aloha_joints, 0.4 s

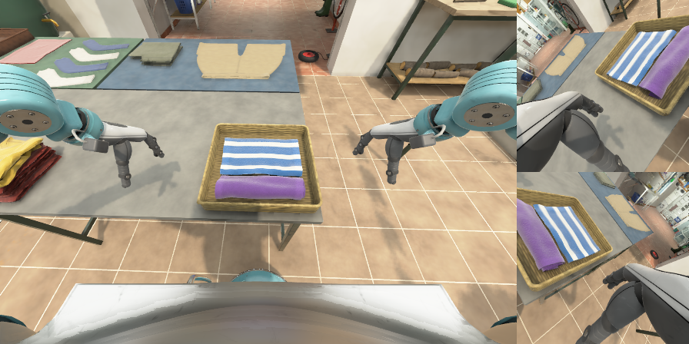R joints 88 76 -77 129 75 -76 40, 410 -292 978, -24 -6 -97, 94 24 -24, 96, tips 15 -12 123, 21 106 124, 4 106 125. L joints 94 77 -84 132 75 -75 44, 400 288 978, -23 5 -97, -95 22 24, 96, tips 15 12 123, 21 -104 125, 4 -106 126. Torso joints 287. Base. Head 0 56. Camera 147 0 1330, 56 0 -83, 0 -100 0
[1.648, 1.339, -1.473, 2.306, 1.304, -1.307, 0.769, 1.00, 0.015, 0.012, 0.123, 0.021, -0.104, 0.125, 0.004, -0.106, 0.126, 1.530, 1.321, -1.342, 2.257, 1.314, -1.328, 0.699, 1.00, 0.015, -0.012, 0.123, 0.021, 0.106, 0.124, 0.004, 0.106, 0.125, 0.287, 0.000, 0.000, 0.000, 0.001, 0.979]

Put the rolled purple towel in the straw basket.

done
